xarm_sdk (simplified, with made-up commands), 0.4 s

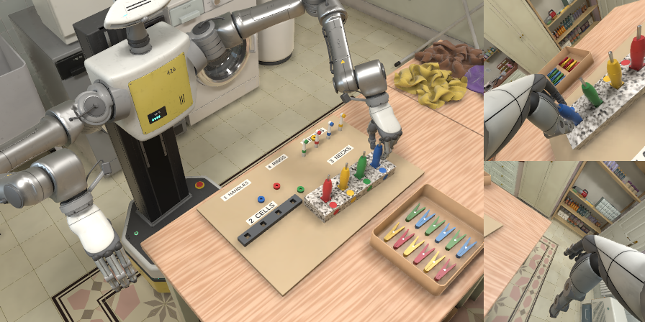R 553 -453 249, 0 0 -100, 98 -17 0, 104, tips 9 -10 133, 25 112 135, 7 113 135, -11 113 131. L 728 326 109, -1 0 -100, -95 31 1, 19, tips 15 -27 134, 17 -75 136, 7 -48 69, -11 -46 61. Base. Camera 1128 -572 1076, -51 45 -73, 70 71 -6
right.set_servo_cartesian([552.9, -453.4, 249.2, -179.8, -0.1, 80.0])
right.set_gripper_position(850)
right.move_thumb(8.8, -10.0, 133.1)
right.move_index(24.9, 112.2, 134.9)
right.move_middle(6.5, 112.7, 135.3)
right.move_ring(-11.4, 113.1, 131.3)
left.set_servo_cartesian([727.8, 325.8, 109.2, 179.5, -0.3, -107.8])
left.set_gripper_position(154)
left.move_thumb(14.6, -26.6, 133.8)
left.move_index(16.7, -74.8, 135.6)
left.move_middle(7.4, -48.3, 68.8)
left.move_ring(-10.8, -46.0, 61.4)
base.move(0.0, 0.0, 0.0)

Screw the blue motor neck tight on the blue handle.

right.set_servo_cartesian([553.2, -453.3, 249.2, -179.8, -0.2, 80.0])
left.set_servo_cartesian([728.9, 325.1, 109.5, 179.7, 0.2, -64.2])
left.set_gripper_position(153)
left.move_thumb(14.8, -26.7, 133.9)
left.move_index(16.7, -74.5, 135.6)
left.move_middle(7.3, -47.5, 68.4)
left.move_ring(-10.8, -45.6, 60.8)
base.move(-0.1, 0.1, 0.0)
